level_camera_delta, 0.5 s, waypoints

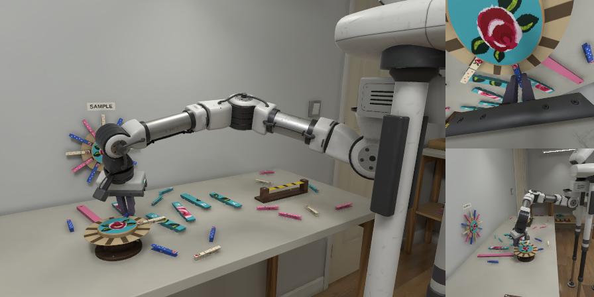R -247 337 780, 0 93 38, -100 0 0, 9. Base. Camera 398, 0 20 98, 100 -2 0

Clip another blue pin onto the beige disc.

R503489496498496500511 B500500500
